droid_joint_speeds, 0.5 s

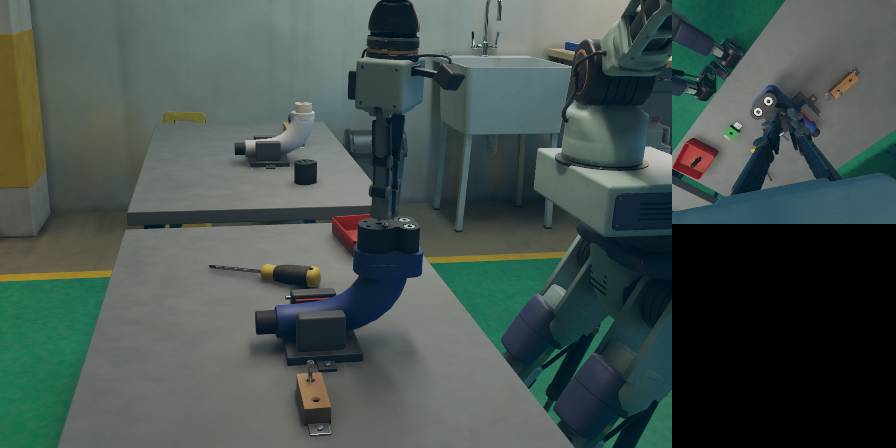R joints -83 62 -88 100 62 83 15, 454 248 205, 1 0 -100, 51 86 0, 14. Torso joints 345. Base. Camera 662 1175 476, -15 -94 -30, -99 15 2

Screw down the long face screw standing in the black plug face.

[-0.01, 0.03, -0.03, 0.01, 0.02, 0.02, -0.01, 0.90, -0.001, 0.000, 0.000, 0.000]
